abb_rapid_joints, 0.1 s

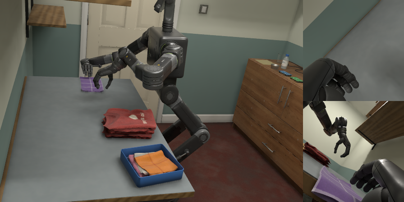R joints 33 44 -35 54 147 -96 -108, 424 -265 4, -1 83 -56, 0 56 83, 52, tips 15 15 125, 21 81 126, 4 82 126, -13 81 122, -27 83 109. L joints 82 60 -85 141 44 -78 74, 387 166 119, 7 -1 -100, -98 17 -7, 31, tips 15 -24 124, 21 -69 125, 4 -69 125, -13 -70 122, -28 -72 109. Torso joints 276. Base. Camera 593 1815 784, -26 -88 -40, -96 23 13
T_ROB_R: MoveAbsJ [32.8,44.4,-34.8,54.1,146.6,-96.2,-107.8], vmax, fine, tool0;
T_ROB_R: g_MoveTo 51.7;
T_ROB_R: Set_thumb [15.1,14.8,124.5];
T_ROB_R: Set_index [20.7,81.2,125.6];
T_ROB_R: Set_middle [3.7,82.0,125.7];
T_ROB_R: Set_ring [-12.8,81.4,121.8];
T_ROB_R: Set_little [-27.1,83.1,109.3];
T_ROB_L: MoveAbsJ [82.1,60.1,-85.2,140.8,43.8,-78.3,74.4], vmax, fine, tool0;
T_ROB_L: g_MoveTo 30.6;
T_ROB_L: Set_thumb [15.0,-23.8,124.0];
T_ROB_L: Set_index [21.3,-69.5,125.0];
T_ROB_L: Set_middle [3.9,-69.3,125.0];
T_ROB_L: Set_ring [-12.9,-70.3,121.7];
T_ROB_L: Set_little [-27.6,-71.8,109.4];
Set_torso [276.3];
Set_base [0.0,0.0,0.0];

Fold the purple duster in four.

T_ROB_R: MoveAbsJ [33.0,44.8,-34.5,54.1,146.8,-96.7,-107.5], vmax, fine, tool0;
T_ROB_R: g_MoveTo 49.4;
T_ROB_R: Set_thumb [15.2,13.8,124.5];
T_ROB_R: Set_index [20.5,80.2,125.6];
T_ROB_R: Set_middle [3.7,80.0,125.7];
T_ROB_R: Set_ring [-12.8,80.4,121.8];
T_ROB_R: Set_little [-27.1,82.1,109.3];
T_ROB_L: g_MoveTo 30.9;
T_ROB_L: Set_thumb [15.2,-24.4,124.0];
T_ROB_L: Set_index [21.3,-69.3,124.8];
T_ROB_L: Set_middle [3.9,-69.4,125.0];
T_ROB_L: Set_ring [-12.9,-70.4,121.6];
T_ROB_L: Set_little [-27.6,-71.5,109.4];
Set_base [0.0,-0.1,0.0];
